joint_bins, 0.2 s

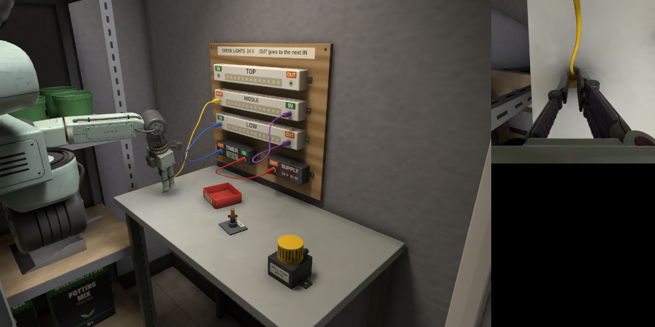R joints -87 100 91 105 -83 -78 162, 691 327 840, 23 21 -95, -1 -98 -22, 13. Torso joints 609. Base. Camera 80 -639 1323, 68 64 -35, 68 -73 -2

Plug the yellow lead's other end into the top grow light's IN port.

129 137 122 124 117 122 130 0 128 128 128 128
